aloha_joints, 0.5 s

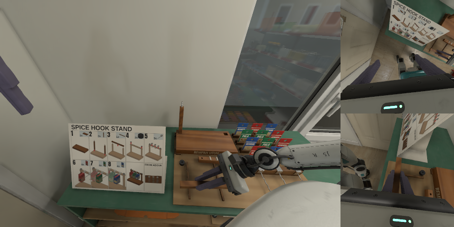R joints 66 104 -113 134 -76 17 -59, 286 -261 868, 38 58 -73, 85 -52 3, 21. L joints 149 25 -118 81 140 -101 47, 414 151 1279, 0 0 -100, 0 -100 0, 128. Torso joints 400. Base. Head -30 36. Camera 146 -44 1385, 70 -41 -59, -50 -87 0
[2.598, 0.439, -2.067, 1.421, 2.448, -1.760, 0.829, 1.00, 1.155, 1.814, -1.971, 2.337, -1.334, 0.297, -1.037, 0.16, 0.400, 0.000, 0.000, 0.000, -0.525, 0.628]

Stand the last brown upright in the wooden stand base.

[2.600, 0.436, -2.066, 1.414, 2.450, -1.765, 0.827, 1.00, 1.245, 1.890, -1.705, 2.329, -1.420, 0.700, -1.068, 0.09, 0.398, 0.000, 0.000, 0.000, -0.523, 0.628]
